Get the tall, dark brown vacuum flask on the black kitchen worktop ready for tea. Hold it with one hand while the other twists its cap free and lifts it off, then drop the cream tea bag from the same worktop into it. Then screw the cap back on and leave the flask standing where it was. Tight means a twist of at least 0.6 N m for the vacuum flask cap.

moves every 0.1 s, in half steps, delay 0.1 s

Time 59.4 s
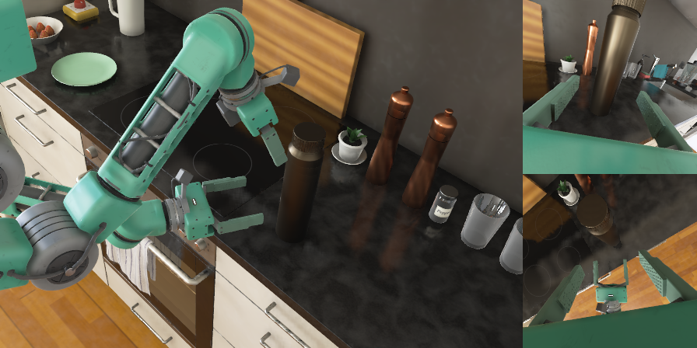C542 R516652431535590526548507412096e438659373 L514696439594499533533500406100e362682437

hold
hold
hold
hold
hold
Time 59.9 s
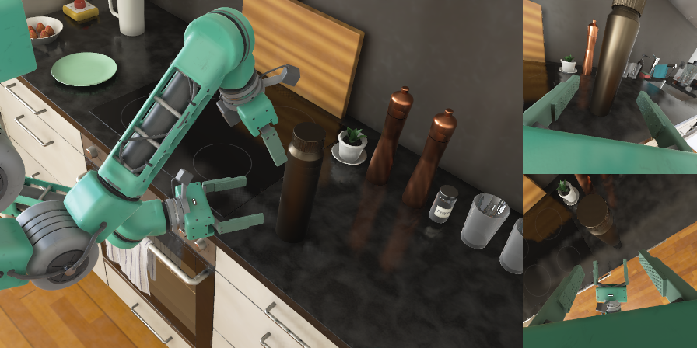C542 R516652431535590526548507412096e438659373 L514696439594499533533500406100e362682437

hold
hold
hold
hold
hold
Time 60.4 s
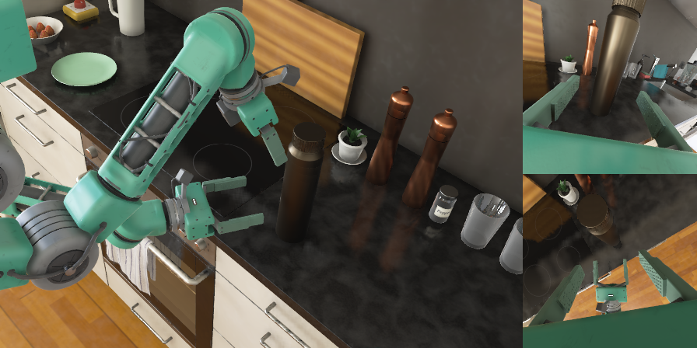C542 R516652431535590526548507412096e438659373 L514696439594499533533500406100e362682437

done
